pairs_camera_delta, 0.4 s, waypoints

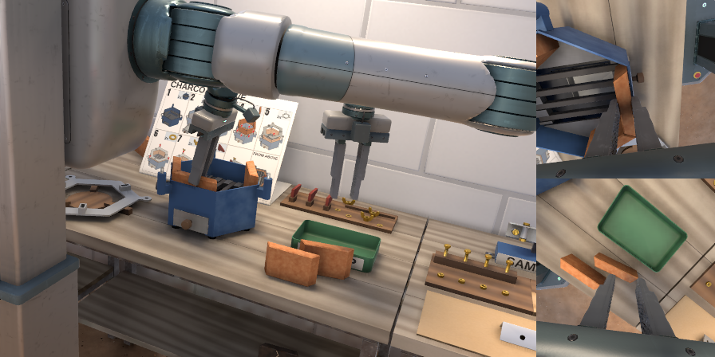R 159 28 1121, -11 93 35, 99 5 16, 32. L -161 -4 1233, -30 86 41, -37 28 -88, 19. Base. Camera 589, 11 -93 -35

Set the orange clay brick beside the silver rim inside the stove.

R: position x=+0 y=+0 z=+0 rotation rx=+0.0 ry=-0.3 rz=+0.0 grip=+7 | L: position x=+0 y=+0 z=+0 rotation rx=+0.0 ry=+0.0 rz=+0.1 grip=+13 | base forward=+0 left=+0 turn_left=+0.0
